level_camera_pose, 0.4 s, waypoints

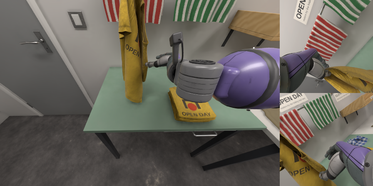R 57 174 354, -64 39 66, 71 0 70, 52, tips 15 13 124, 21 80 125, 4 80 125, -13 81 122. L -33 -38 418, -47 86 18, 2 21 -98, 0, tips 16 -38 125, 22 -50 125, 7 -51 126, -12 -47 122. Base. Head 0 45. Camera 1234, 0 71 71, 100 0 0
R514543338436539566571500570052t500500500i500500500m500500500r500500500 L492490355453586518502521402000t500500500i500500500m500500500r500500500 B500500500 E500500

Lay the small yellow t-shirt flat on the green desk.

R506545349437538568573500568052i500501500 Lt504463481i497522489m499511494
